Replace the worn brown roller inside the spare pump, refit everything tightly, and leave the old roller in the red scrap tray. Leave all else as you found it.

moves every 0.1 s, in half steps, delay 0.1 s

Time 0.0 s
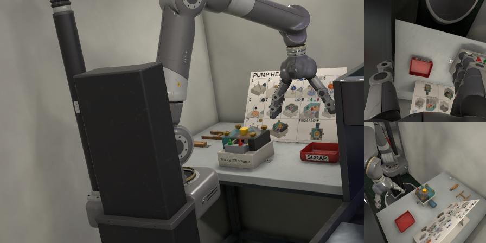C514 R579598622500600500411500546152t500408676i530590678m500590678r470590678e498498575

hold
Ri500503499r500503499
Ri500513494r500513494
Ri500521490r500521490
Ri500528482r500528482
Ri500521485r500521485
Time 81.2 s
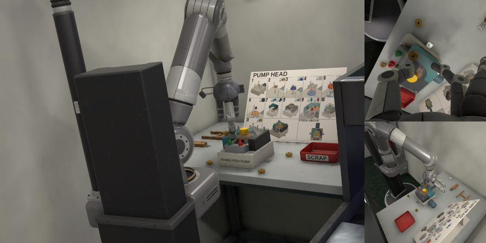C514 R523618684500600499503501600027t500474675i530626655m500524677r470626655e512509595

R463500516t500498500
R461500499t500497501i500499501m500501501r500499501
R464500485t500496501m500502501
R476498472
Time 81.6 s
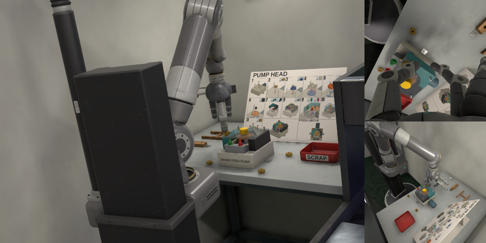C514 R515619685500600499504501600027t500474675i530626656m500524677r470626656e509508596

R488500462t500496501
R507500463m500501500
R524500469t500495501
R534502479
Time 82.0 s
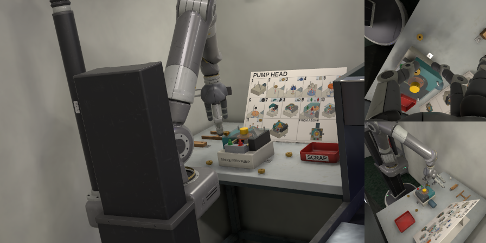C514 R514618678500600500504500600030t500472676i530625656m500526678r470625656e506504590

R541502491
R542502506
R537500517
R526500529t500503499
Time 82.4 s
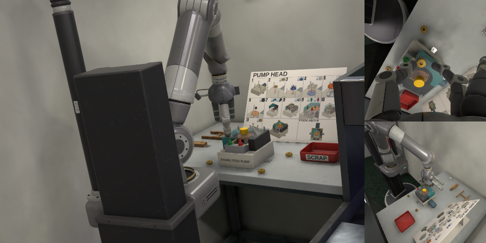C514 R522619677500600500504500600036t500467677i530625656m500526678r470625656e509506591

R510500537t500504499
R491500537t500504499
R478500534t500505499
R462502520t500505499e499506512
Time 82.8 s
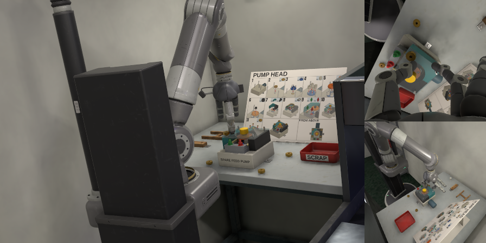C514 R523618684500600499503501600034t500469676i530625656m500526678r470625656e512509596

R452500505
R458500488t500501500
R467500474
R484500465t500498501
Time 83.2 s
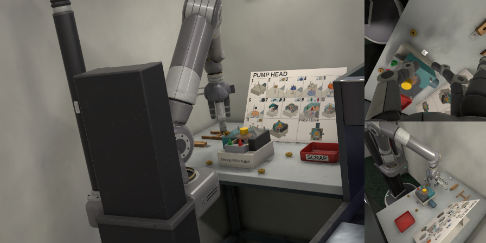C514 R514619684500600499503501600028t500474675i530625656m500526678r470625656e508507595

R501500461t500497501
R518500467t500496501
R530500476t500495501
R542500489t500495501
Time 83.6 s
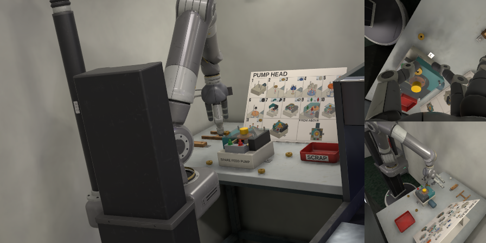C514 R514618677500600500504500600030t500473675i530625656m500526678r470625656e506504590

R545502501
R538502515
R531500526t500503499
R516500535t500504499
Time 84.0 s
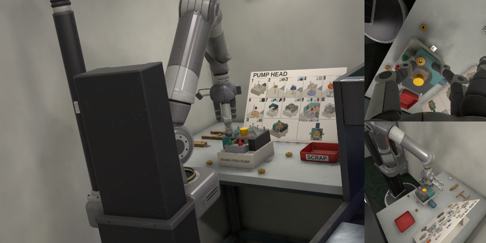C514 R523619678500600499504501600036t500467677i530625656m500526678r470625656e510507591

R497500538t500504499
R479500534t500505499
R467500525
R455500510t500503500
